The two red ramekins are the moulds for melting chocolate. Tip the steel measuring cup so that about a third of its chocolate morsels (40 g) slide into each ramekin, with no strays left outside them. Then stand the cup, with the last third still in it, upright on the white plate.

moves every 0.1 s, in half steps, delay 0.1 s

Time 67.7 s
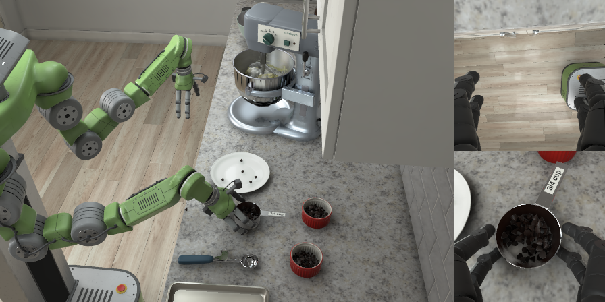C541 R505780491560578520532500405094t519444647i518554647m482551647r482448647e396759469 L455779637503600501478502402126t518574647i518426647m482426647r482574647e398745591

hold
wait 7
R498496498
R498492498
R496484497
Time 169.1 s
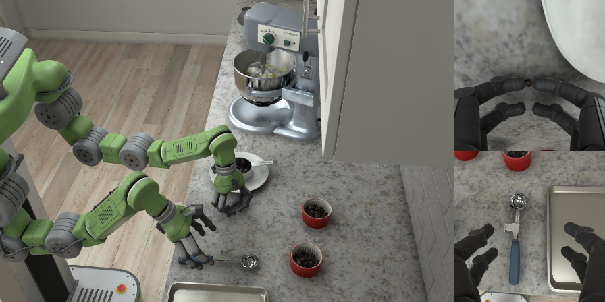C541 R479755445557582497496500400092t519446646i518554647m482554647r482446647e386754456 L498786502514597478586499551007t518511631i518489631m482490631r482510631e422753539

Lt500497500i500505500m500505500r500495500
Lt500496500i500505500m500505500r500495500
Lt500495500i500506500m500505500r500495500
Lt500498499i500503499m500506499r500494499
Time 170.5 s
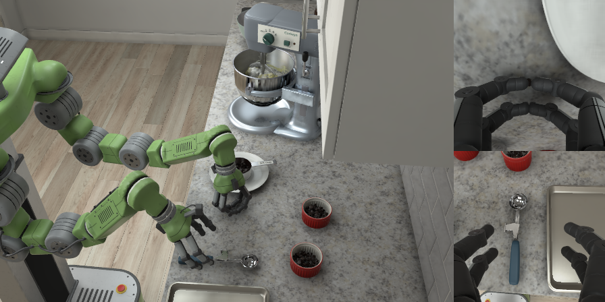C541 R479755445557582497496500400092t519446646i518554647m482554647r482446647e386754456 L498786502513597479586499551003t518509631i518491631m482494632r482506632e422753539

L498488502
L498480500t500498499
L498478500
L498482500
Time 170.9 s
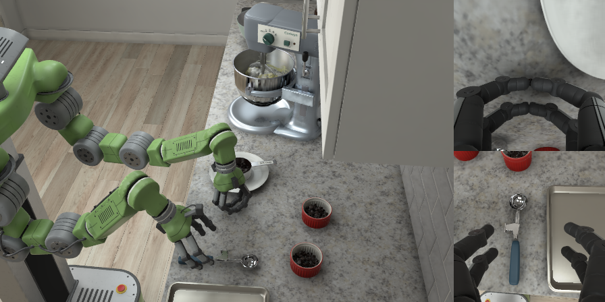C541 R479755445557582497496500400092t519446646i518554647m482554647r482446647e385754456 L498783502513597478586500551001t518509631i518492631m482494632r482506632e422751539

L498492502
hold
hold
hold
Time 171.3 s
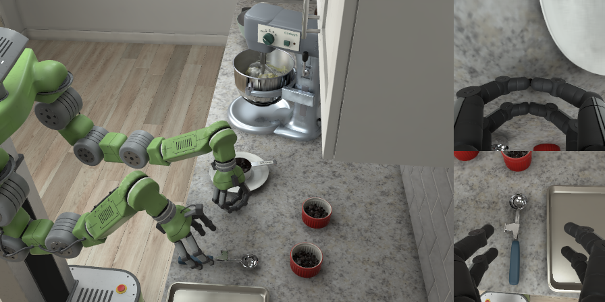C541 R479755445557582497496500400092t519446646i518554647m482554647r482446647e385754456 L498782502513597478586499551001t518509631i518492631m482494632r482506632e422751539

hold
hold
hold
hold
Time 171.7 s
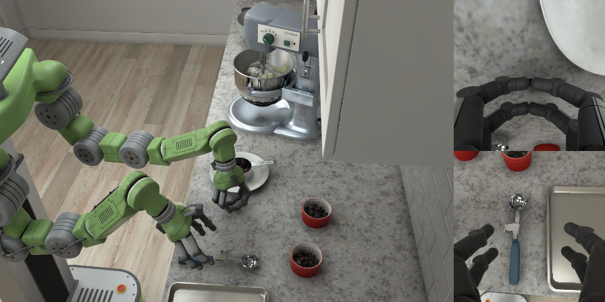C541 R479755445557582497496500400092t519446646i518554647m482554647r482446647e385754456 L498782502513597478586499551001t518509631i518492631m482494632r482506632e422751539

hold
hold
hold
hold
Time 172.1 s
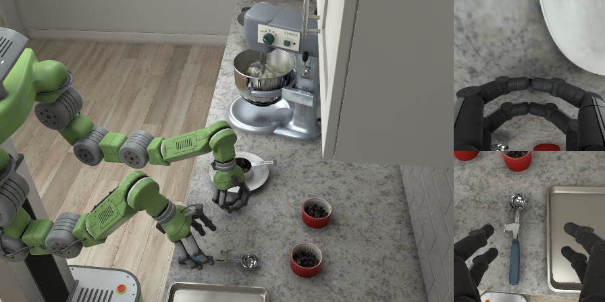C541 R479755445557582497496500400092t519446646i518554647m482554647r482446647e385754456 L498782502513597478586499551001t518509631i518492631m482494632r482506632e422751539

hold
hold
hold
hold
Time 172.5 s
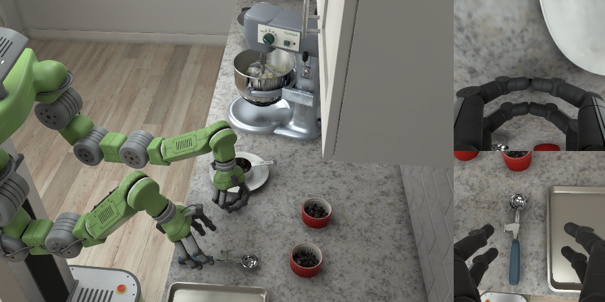C541 R479755445557582497496500400092t519446646i518554647m482554647r482446647e385754456 L498782502513597478586499551001t518509631i518492631m482494632r482506632e422751539

hold
hold
hold
hold
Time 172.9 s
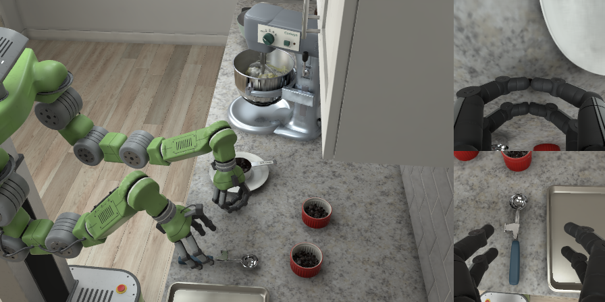C541 R479755445557582497496500400092t519446646i518554647m482554647r482446647e385754456 L498782502513597478586499551001t518509631i518492631m482494632r482506632e422751539

hold
hold
hold
hold
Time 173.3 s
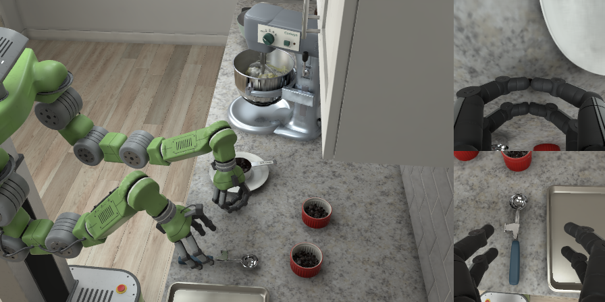C541 R479755445557582497496500400092t519446646i518554647m482554647r482446647e385754456 L498782502513597478586499551001t518509631i518492631m482494632r482506632e422751539

hold
hold
hold
hold
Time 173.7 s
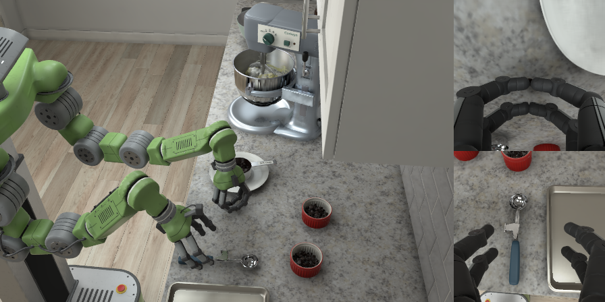C541 R479755445557582497496500400092t519446646i518554647m482554647r482446647e385754456 L498782502513597478586499551001t518509631i518492631m482494632r482506632e422751539

hold
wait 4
L499492504
L499486508
L500480514498496500500
